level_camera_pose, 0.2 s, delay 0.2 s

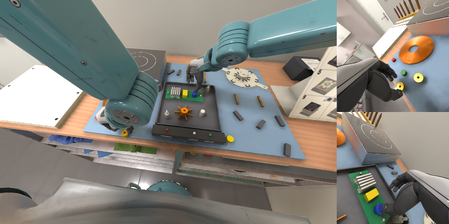R 106 321 367, 0 100 -2, -26 1 97, 46, tips 15 17 124, 24 78 126, 6 77 125. L -150 331 165, 0 100 0, 96 0 -29, 35, tips 15 -22 125, 24 -72 126, 7 -72 125. Base. Camera 388, 0 82 57, 100 0 0
R526580342500600498474501597046t500500500i500500500m500500500 L463583291500600500596500471035t500500500i500500500m500500500 B500500500

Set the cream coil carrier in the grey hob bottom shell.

R535572345500600500473500596049t500498500m500502500 L463582291500600500596500471035
